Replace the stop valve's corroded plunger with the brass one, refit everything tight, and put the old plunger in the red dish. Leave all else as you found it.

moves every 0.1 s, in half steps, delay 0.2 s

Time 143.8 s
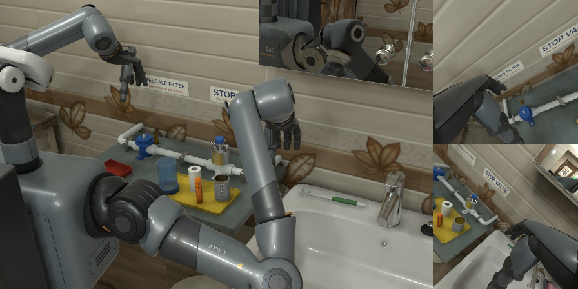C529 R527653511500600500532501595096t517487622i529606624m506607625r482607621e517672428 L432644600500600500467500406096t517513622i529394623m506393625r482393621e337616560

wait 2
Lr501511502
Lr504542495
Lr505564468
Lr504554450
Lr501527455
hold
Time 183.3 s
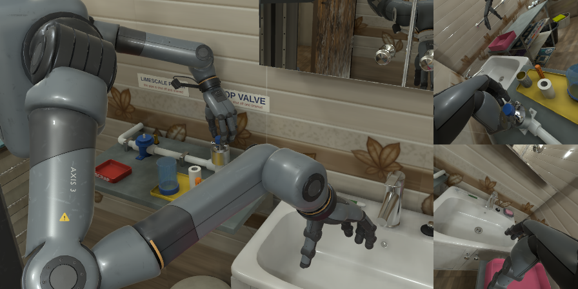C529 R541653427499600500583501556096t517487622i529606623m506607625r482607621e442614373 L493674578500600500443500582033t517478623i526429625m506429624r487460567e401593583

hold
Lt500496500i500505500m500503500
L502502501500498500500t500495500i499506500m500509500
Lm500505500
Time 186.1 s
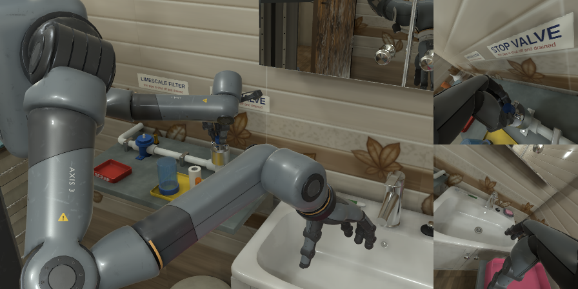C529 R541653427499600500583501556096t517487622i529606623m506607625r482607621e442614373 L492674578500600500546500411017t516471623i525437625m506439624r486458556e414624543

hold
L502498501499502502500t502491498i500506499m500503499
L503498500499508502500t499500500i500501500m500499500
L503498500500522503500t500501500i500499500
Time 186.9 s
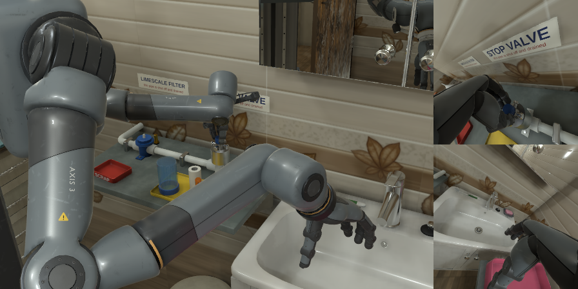C529 R541653427499600500582501557096t517487622i529606623m506607625r482607621e442614373 L493674578500600500523500403021t516473624i525435625m506437624r486458556e410625545

L498502499499606502500t500505500m500492500r500502506e411474564
L497502500499606502500t501503500i500496499m500494500r500503507
L497502500499606502500t501500500r500501506
L498502499499606502500r500500504e451434571
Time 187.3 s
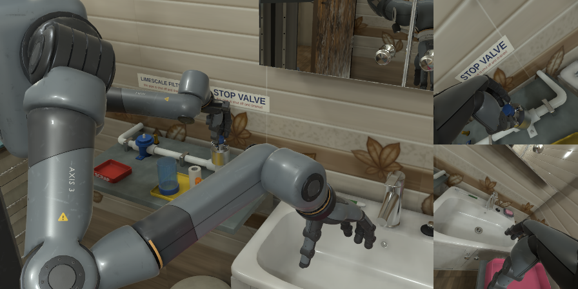C529 R541653427499600500582501557096t517487622i529606623m506607625r482607621e442614373 L493674578500600501448500415033t516478624i526429625m506429624r487459561e391622558

L500500500497604500500r500499503
L499500504497596500500r500500502
L499500504497588500500
L501500506497580500500
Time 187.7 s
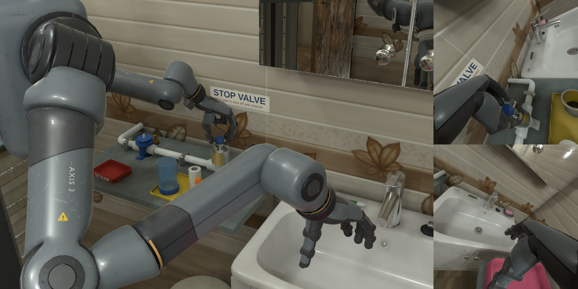C529 R541653427499600500582501557096t517487622i529606623m506607625r482607621e442614373 L493674577500600501401500487033t517478624i526428624m506429624r487460566e382604577

L499498507500572500500
L501498506500570500500
L500498503499574502500
L503496500499582502500
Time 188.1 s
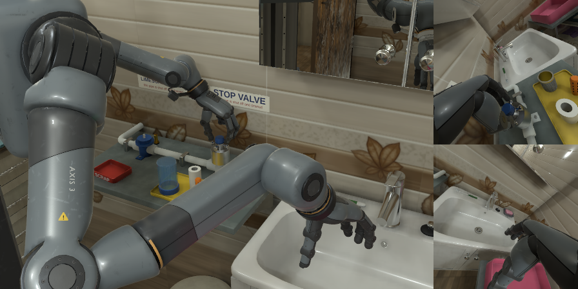C529 R541653427499600500583501556096t517487622i529606623m506607625r482607621e442614373 L493674578500600501407500537033t517478624i526428624m506429624r487460567e388592585

L502496497497580500500
L504496495497548500500
L502496497499516502500
hold
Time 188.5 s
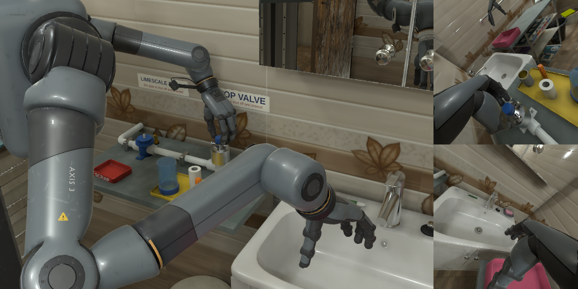C529 R541653427499600500583501556096t517487622i529606623m506607625r482607621e442614373 L493674578501600500441500581033t517478624i526428624m506429624r487460567e400591584

hold
hold
Lt500499500i500499500
Lt500495500i500505500m500506500
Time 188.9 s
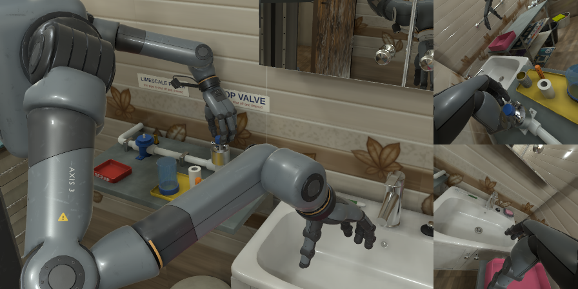C529 R541653427499600500583501556096t517487622i529606623m506607625r482607621e442614373 L493674578501600500443500582033t517478624i526428624m506429624r487460567e402591583

L500502500499498502500i499510500m500510500
Lt500495500m500505500
L500500500500496500500t500496500i500504500m500505500
Lt500500499m500501500
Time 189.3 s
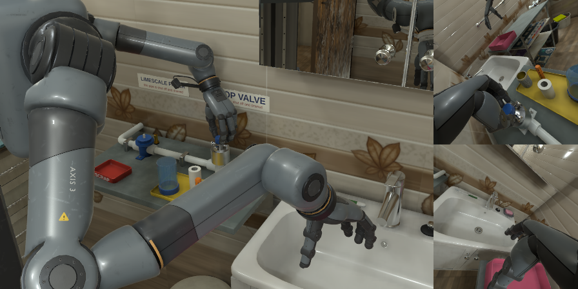C529 R541653427499600500583501557096t517487622i529606623m506607625r482607621e442614373 L493674578500600500443500582023t517474624i525434625m506435624r487460567e402591583

L500500500500492500500t501489497i500504498m500505498r500500498
L500500500500474500500t502479493i499510497m500509496r500500497
L499500502501456498500t503472490i499513495m500512494
L499498502501440498500t503477492i499511497m500510496r500500497
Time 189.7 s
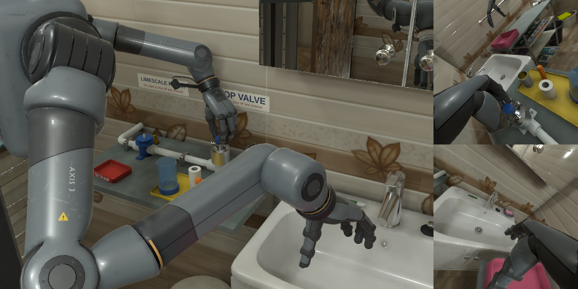C529 R541653427499600500582501557096t517487622i529606623m506607625r482607621e442614373 L493674578500600500437500578018t517472623i525437624m506438624r487460566e401591583

L499498502500430500500t502479494m500509497r500500497
L500498500500428500500t503476492i499514496m500511496e450514496
L501498498500428497500t503474490i499515495m500512495r500500497
L501498498500428497500r500500497
